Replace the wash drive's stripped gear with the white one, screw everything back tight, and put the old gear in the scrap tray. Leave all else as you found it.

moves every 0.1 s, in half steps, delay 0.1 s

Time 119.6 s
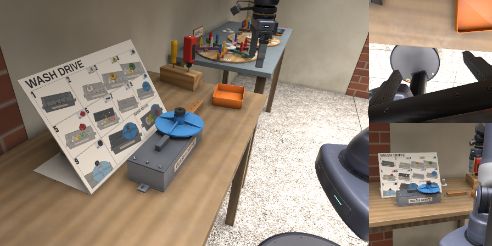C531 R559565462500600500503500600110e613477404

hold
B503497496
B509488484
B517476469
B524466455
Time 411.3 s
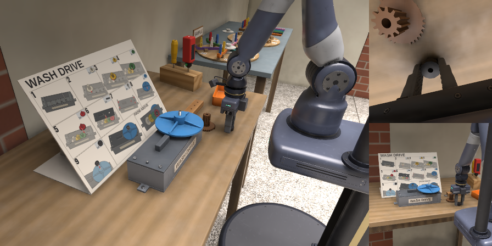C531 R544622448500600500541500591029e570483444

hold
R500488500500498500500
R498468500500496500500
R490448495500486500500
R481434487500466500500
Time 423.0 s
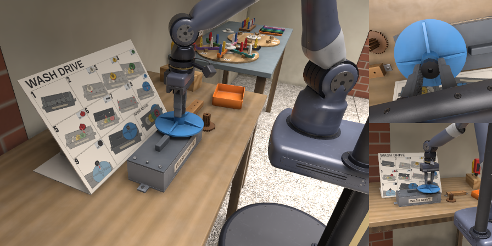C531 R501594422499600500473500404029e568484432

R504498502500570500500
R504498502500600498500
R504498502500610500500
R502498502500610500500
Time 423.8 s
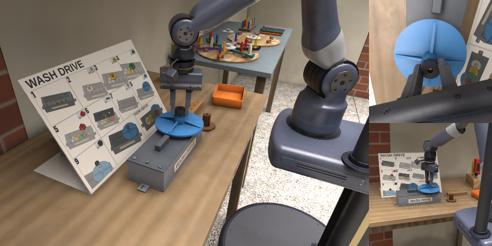C531 R501594422500600500402500520029e568484432

R502498502500610500500
R502498502500612500500
R502498502500612500500
R502498502500610500500
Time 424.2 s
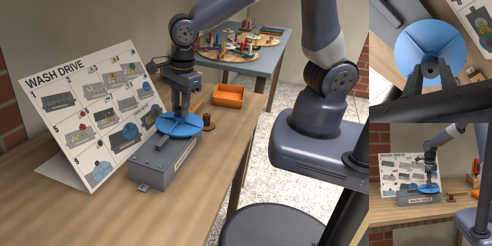C531 R502594422500600500450500587029e568484432

R500498502500608502500
R500498502500610502500
R500498502500610500500
R500498502500610500500
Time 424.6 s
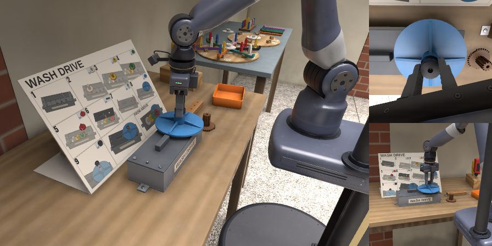C531 R502594422500600500530500595029e568484432

R500498504500610502500
R500498504500610502500
R502498504502610500500
R502498504500610500500
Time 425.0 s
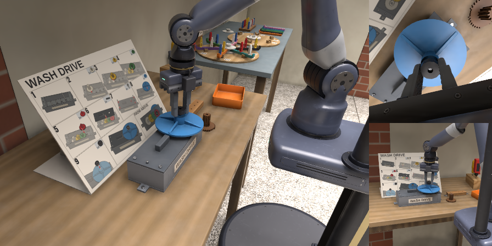C531 R501594422500600500591500541029e568484432

R502498504500608500500
R502498504502610500500
R502498504502610500500
R502498504502612500500
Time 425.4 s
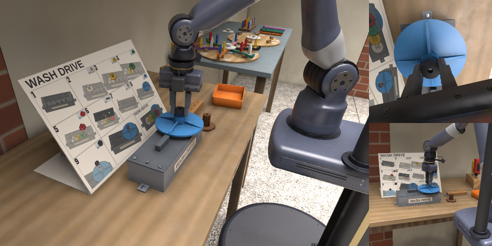C531 R501594422500600500592500460029e568484432

R502498504500610500500
R502498504502586500500
R502498504502542500500
hold
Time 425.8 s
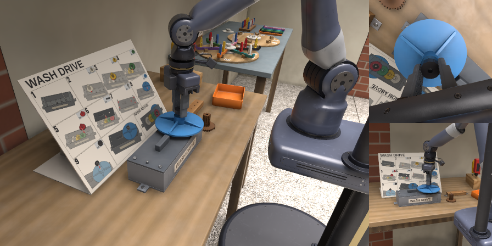C531 R501594422500600499554500416029e568484432

hold
R504498504502498500510
hold
R502498502500500500500
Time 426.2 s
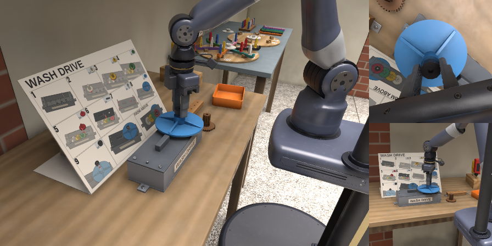C531 R502594422500600500553500415039e568484432

hold
R502500500500492500500
R502500500500452500500
R502500502500412500500
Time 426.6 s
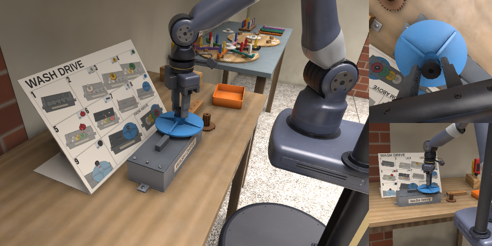C531 R501594422500600500566500425039e568484432

R502498502500394500500
R502498500500390500500
R502498500500390500500
R502498502500390500500
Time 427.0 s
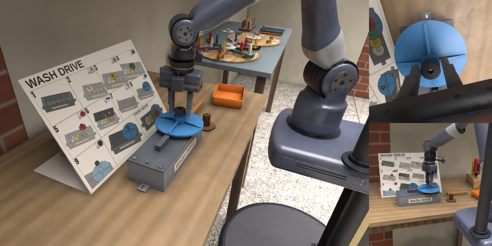C531 R501594422500600500600500496039e568484432

R502500502500390500500
R502500502500390500500
R502498500500390500500
R500498500500390500500
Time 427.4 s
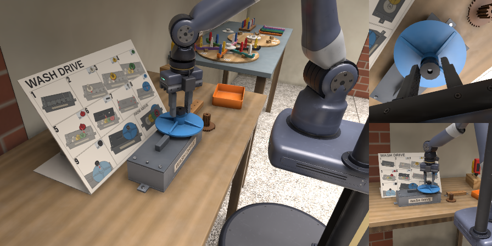C531 R502594422500600500577500564039e568484432

R502500502500388500500
R502500502500390500500
R502498502500392500500
R500498500500390500500
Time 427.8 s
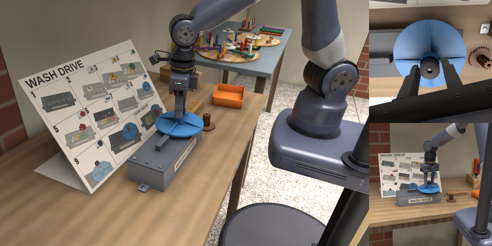C531 R501594422500600500493500600039e568484432

R502498500500390500500
R502498500500390500500
R502498502500390500500
R502500502500390500500
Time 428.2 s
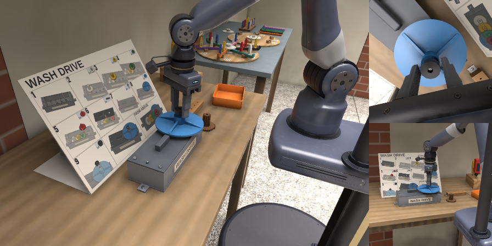C531 R501594422500600500421500561039e568484432

R502500502500392500500
R502498500500390500500
R502498500500390500500
R502498502500390500500
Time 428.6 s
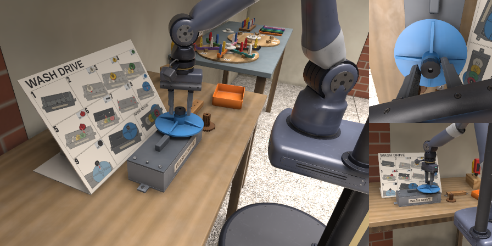C531 R502594422500600499401500483039e568484432

R502500502500390500500
R500500502500388500500
R500498500500388502500
R502498500500396502500
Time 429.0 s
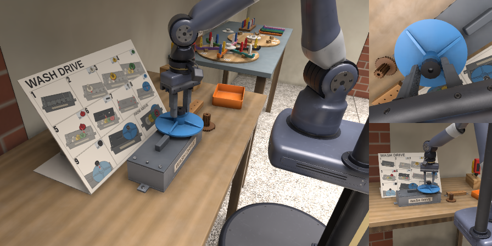C531 R501594422500600500447500415039e568484432

R504498502500438500500
R502500502500478500500
hold
hold
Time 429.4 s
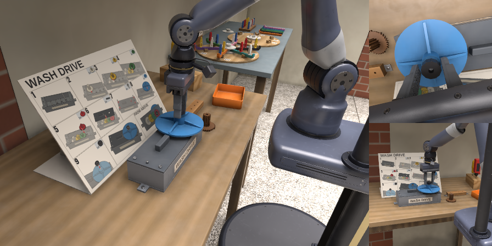C531 R501594422500600500473500404039e568484432

R502498500500502500461
hold
R502498502500500500500
hold
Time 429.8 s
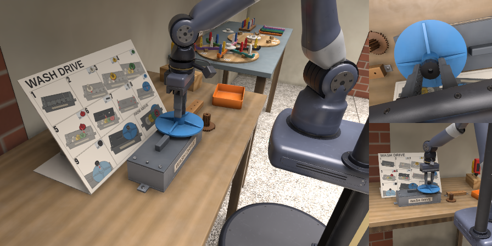C531 R501594422500600500472500404029e568484432

R502498502500508500500
R502498502500546500500
R502498502500588500500
R502498502500606500500
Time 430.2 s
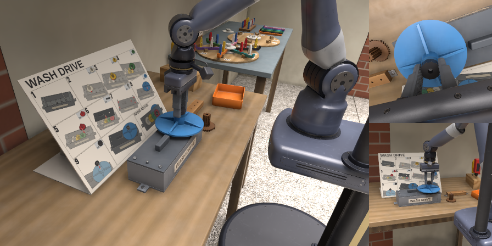C531 R501594422500600500441500419029e568484432

R502498502500608500500
R502498502500612500500
R502498502500610500500
R502498502500610500500
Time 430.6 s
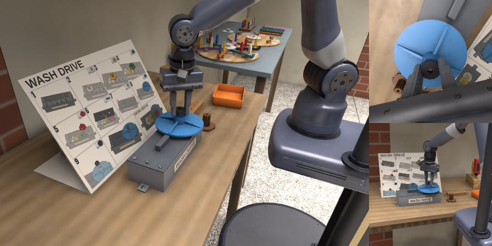C531 R501594422500600500401500489029e568484432

R502498502500610500500
R502498502500610500500
R502498502500612500500
R502498502500610500500
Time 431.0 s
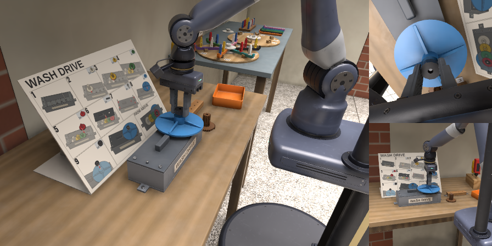C531 R501594422500600500425500566029e568484432

R502498502500610500500
R502498502500610500500
R502498502500610500500
R502498502500610500500
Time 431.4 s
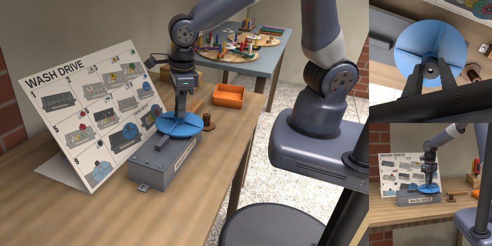C531 R501594422500600500499500600029e568484432

R502498502500612500500
R502498502500610500500
R502498502500610500500
R502498502500610500500
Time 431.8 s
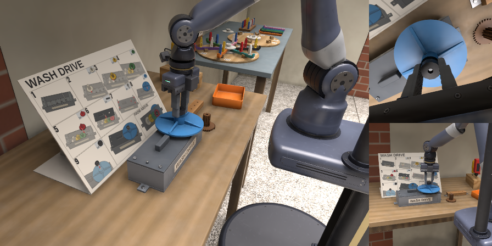C531 R501594422500600500574500568029e568484432

R502498502500610500500
R502498502500610500500
R502498502500610500500
R502498502500612500500
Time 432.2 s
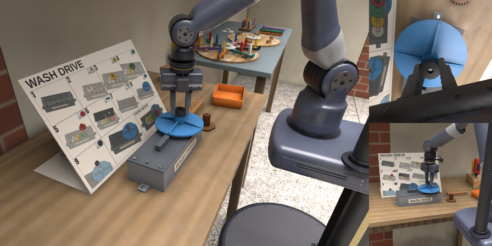C531 R501594422500600500600500491029e568484432

R502498502500610500500
R502498502500610500500
R502498502500602500500
R502498502500566500500
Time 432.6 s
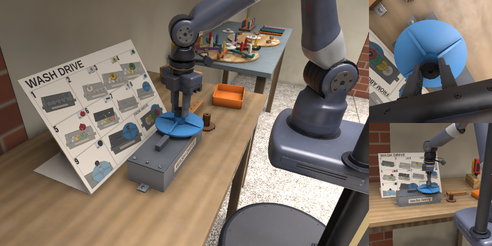C531 R501594422500600500568500427029e568484432

hold
hold
hold
R502498502500500500510
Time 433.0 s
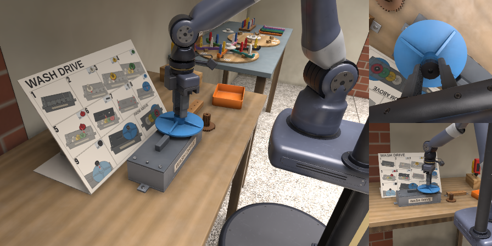C531 R501594422500600500553500415029e568484432

hold
hold
hold
R502500502500476500500
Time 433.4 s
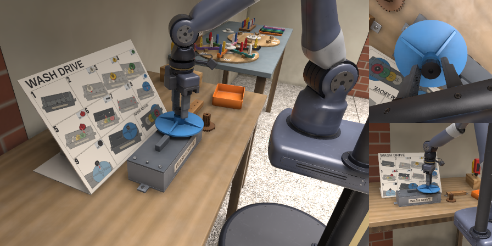C531 R501594422500600500553500415039e568484432

R502500502500430500500
R502500500500400500500
R502498500500390500500
R502498502500390500500
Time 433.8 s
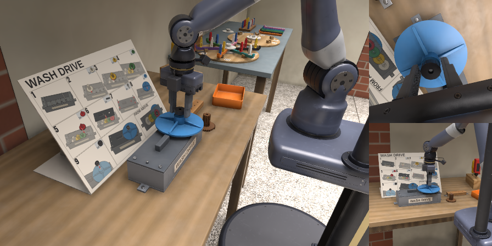C531 R501594422500600500594500466039e568484432

R502498502500390500500
R502500500500390500500
R502500500500390500500
R502498502500388500500
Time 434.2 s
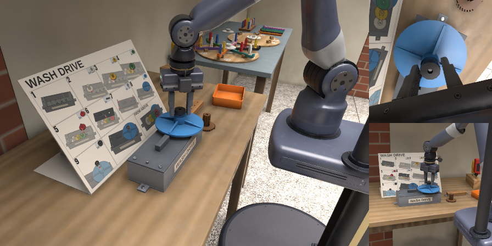C531 R502595422500600500588500547039e568484432

R500498502500390500500
R500498502500392500500
R502500500500390500500
R502498500500390500500
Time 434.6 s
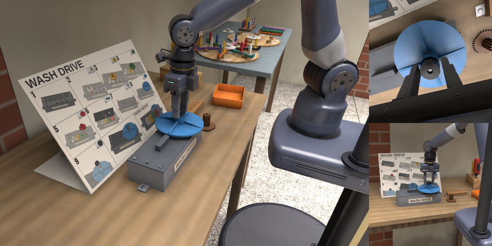C531 R501594422499600500525500597039e568484432

R502498500500390498500
R502498502500388500500
R502500502500390500500
R502500502500392500500
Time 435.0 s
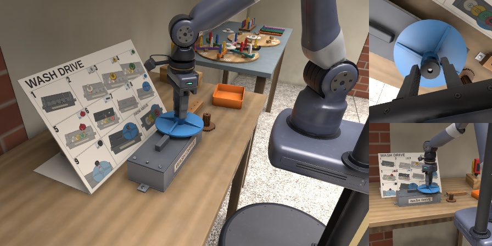C531 R501594422500600500444500583039e568484432

R502500500500392500500
R502498500500390500500
R502498502500390500500
R502498502500390500500
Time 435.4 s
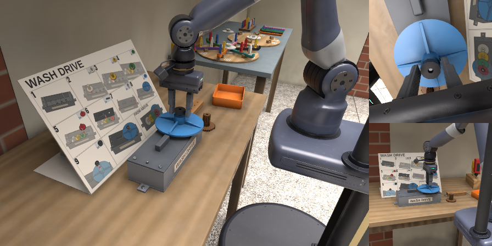C531 R501594422500600500401500515039e568484432

R502498502500390500500
R500498500500390500500
R500500500500390500500
R502500502500392500500
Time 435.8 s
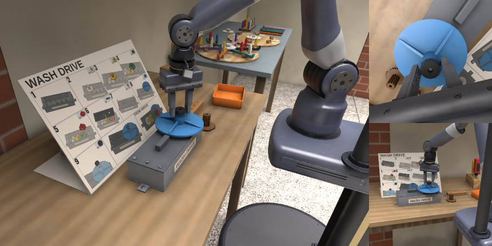C531 R501594422500600500423500436039e567484432

R502498502500390500500
R502498502500414500500
R502498500500460500500
hold
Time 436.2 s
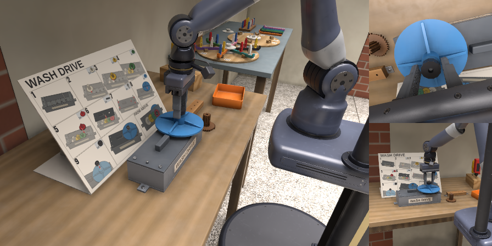C531 R501594422500600500472500404039e567484432

hold
hold
R502500502500500502461
hold
hold
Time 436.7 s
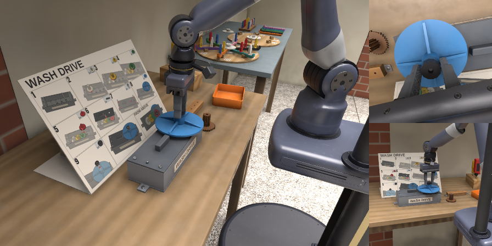C531 R501595422499600500472500404030e568484432

hold
hold
hold
R502498502500524500500
R502498502500568500500
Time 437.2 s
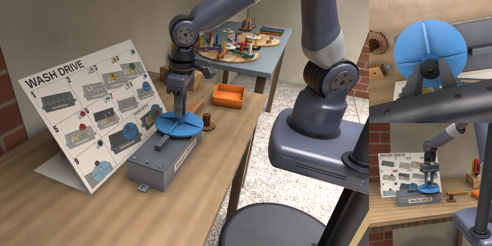C531 R501595422499600500470500405029e568484432

R502498502500600500500
R502498502498610500500
R502498502498612500500
R502498502500610500500
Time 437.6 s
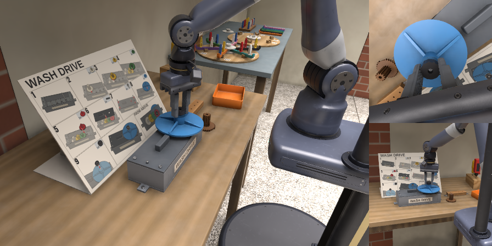C531 R501595422500600500414500449029e567484432

R502498502500610500500
R502498502500610500500
R502498502500610502500
R502498502500610502500
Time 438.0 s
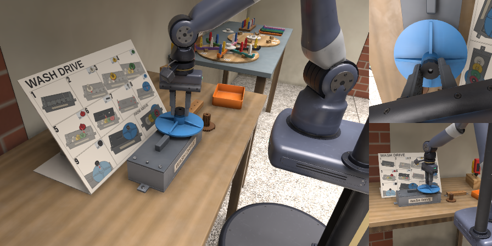C531 R501595422500600500405500531029e567484432

R502498502500610500500
R502498502500610500500
R502498502500610502500
R502498502500610502500
